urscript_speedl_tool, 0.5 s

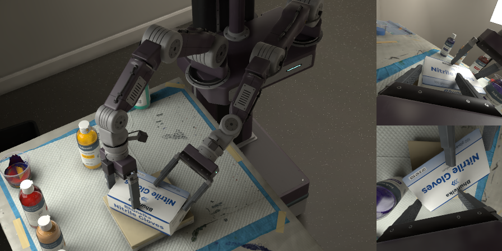R -248 1443 1069, 2 98 -21, 65 -17 -74, 108. L -109 1442 1061, -66 32 -67, -74 -20 64, 101. Camera 2306, -3 74 68, 100 4 0

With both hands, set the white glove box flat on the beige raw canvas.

speedl(in_tool([-0.019, -0.013, -0.117, 0.00, 0.00, 0.00]), a=5) # right
rq_move(1) # right
speedl(in_tool([0.076, -0.012, -0.066, 0.00, 0.00, 0.00]), a=5) # left
rq_move(0) # left
